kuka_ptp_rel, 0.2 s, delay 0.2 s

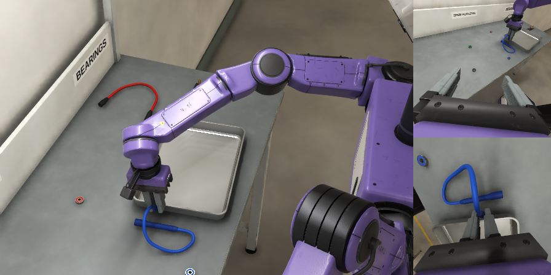R joints 97 -5 57 48 97 91 -74, 568 16 905, -14 0 -99, 99 2 -14, 15. L joints 157 24 -65 111 95 -100 60, 355 498 1067, 63 -57 -53, -69 -72 -4, 94. Torso joints 776. Base. Camera 228 862 1985, 18 -71 -68, -96 -27 2

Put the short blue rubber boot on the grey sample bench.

R: PTP_REL {A1 -1.07, A2 -0.15, A3 -0.13, A4 -0.45, A5 -0.21, A6 -0.82, A7 0.23}
R: GRIP(0.2)
L: PTP_REL {A1 0.02, A2 -0.03, A3 -0.03, A4 0.05, A5 0.00, A6 -0.01, A7 -0.02}
